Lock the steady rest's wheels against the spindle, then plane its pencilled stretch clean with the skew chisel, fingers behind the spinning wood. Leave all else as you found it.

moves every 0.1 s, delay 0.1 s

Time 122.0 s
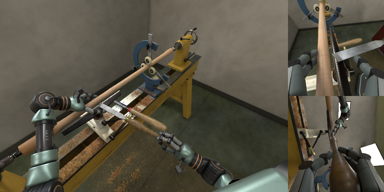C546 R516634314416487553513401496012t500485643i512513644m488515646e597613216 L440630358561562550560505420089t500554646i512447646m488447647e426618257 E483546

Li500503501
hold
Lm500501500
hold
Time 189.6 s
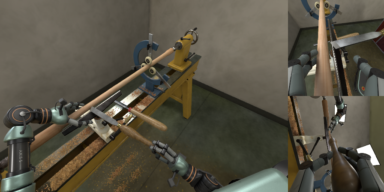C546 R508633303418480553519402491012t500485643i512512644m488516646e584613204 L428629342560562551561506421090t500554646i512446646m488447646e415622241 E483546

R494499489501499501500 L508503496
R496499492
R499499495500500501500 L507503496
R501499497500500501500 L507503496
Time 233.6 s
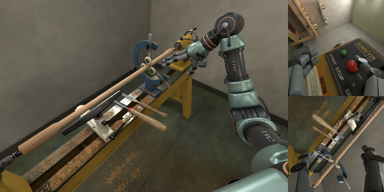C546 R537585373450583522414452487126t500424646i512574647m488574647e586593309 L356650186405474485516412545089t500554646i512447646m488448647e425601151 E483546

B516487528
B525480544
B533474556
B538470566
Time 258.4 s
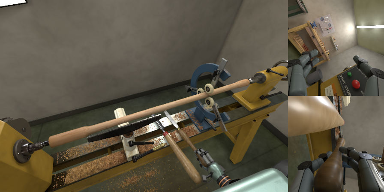C546 R573685317459528587491404526015t500484643i512515645m488517645e605606218 L356650187405474484516412545089t500554646i512447646m488448647e425601152 E483546

R500487500511500505500t500514495i500489496m500487496
R500487500512500505500t500515494i500486494m500484494
R499487500512500505500t500517493i500483493m500482492
R499486500512500505500t500518492i500481492m500479491
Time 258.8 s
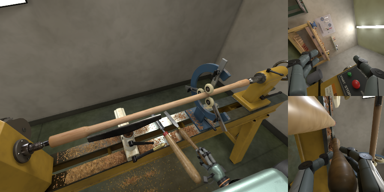C546 R573680317458511590497401510013t500486642i512516646m488517646e603609219 L356650187405474484516412545089t500554646i512447646m488448647e425601152 E483546

R500485501512500505500t500517493i500480491
R500482501513500505500m500478490
R499475501512500504500m500479490
R499471500510500504500
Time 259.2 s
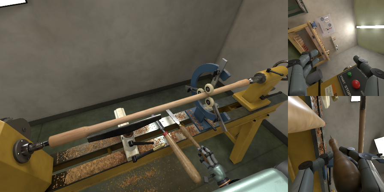C546 R573672317458493590504400494012t500487642i512515646m488517646e601611219 L356650187405474484516412545089t500554646i512447646m488448647e425601152 E483546

R499471500509500503500
R500475500507500502500
R500485501505500501500
hold
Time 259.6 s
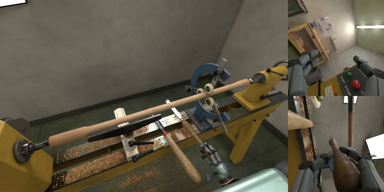C546 R573662317458485590505401486012t500487642i512515646m488517646e604607218 L356650187405474484516412545089t500554646i512447646m488448647e425601152 E483546

hold
R499499500t500516494m500478490
hold
hold
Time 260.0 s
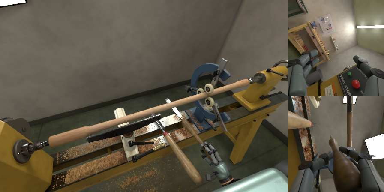C546 R573662317458485590505401486012t500487642i512515646m488517646e604607218 L356650187405474484516412545089t500554646i512447646m488448647e425601152 E483546

R500498500
hold
R500498500502500501500
hold
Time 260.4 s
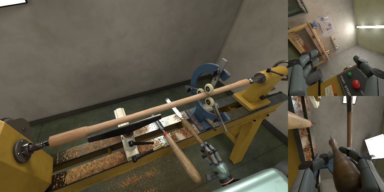C546 R573662317458485590506401486012t500486642i512515646m488517646e604607218 L356650187405474484516412545089t500554646i512447646m488448647e425601152 E483546

hold
B500500499
B496504492
B489510479
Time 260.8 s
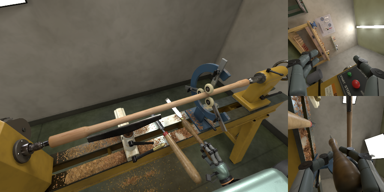C546 R573662317458485589506401486012t500486642i512515646m488517646e604607218 L356650187405474484516412545089t500554646i512447646m488448647e425601152 E483546

B481518463
B474525449
R497495494503500501500t500515494m500478489 B468531439
B464535430
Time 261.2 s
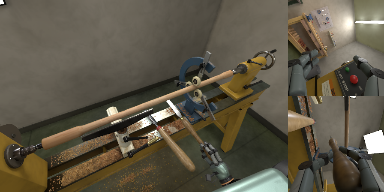C546 R573662317458485589506401486012t500486642i512515646m488517646e604607221 L356650186405474484517412545089t500554646i512447646m488448647e427601151 E483546

B462538423
B463538424
R499499502 B464537426
B468533433
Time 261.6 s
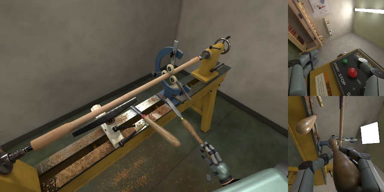C546 R573662317458484589506401485012t500486642i512515646m488516646e604607219 L356650187405474484517412545089t500554646i512447646m488448647e425601152 E483546

B472528442
B478521455
Rt500515495i500480490 B485514469
B493507485
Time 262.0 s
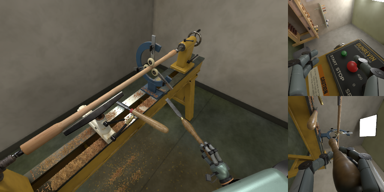C546 R573662318458484589506401485012t500486642i512515646m488516646e605608222 L356651187405474484516412545089t500554646i512447646m488448647e427601153 E483546

hold
hold
hold
hold
